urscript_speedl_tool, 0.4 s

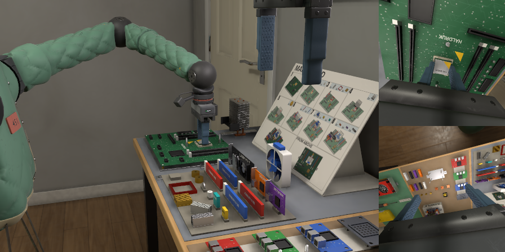R 122 72 513, 0 100 0, -26 0 97, 110. L 37 402 1244, 0 100 0, -26 0 96, 36. Base. Camera 435, -1 28 96, 100 2 0

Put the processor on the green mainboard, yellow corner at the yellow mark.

speedl(in_tool([0.000, 0.000, 0.000, 0.00, 0.00, 0.00]), a=5) # right
rq_move(0) # right
speedl(in_tool([0.000, 0.000, 0.004, 0.00, 0.00, 0.00]), a=5) # left
rq_move(254) # left
set_base([0.000, 0.000, 0.000])
